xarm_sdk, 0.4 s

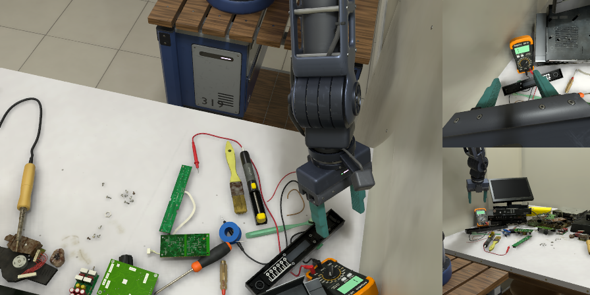R 796 258 168, 26 31 -92, 77 -64 0, 69. Camera 1220 176 872, -58 -17 -80, -27 96 0
arm.set_servo_cartesian([795.6, 258.1, 168.2, 179.9, -23.7, 50.1])
arm.set_gripper_position(532)

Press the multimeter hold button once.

arm.set_servo_cartesian([778.3, 242.9, 198.0, 180.2, -23.3, 50.0])
arm.set_gripper_position(849)
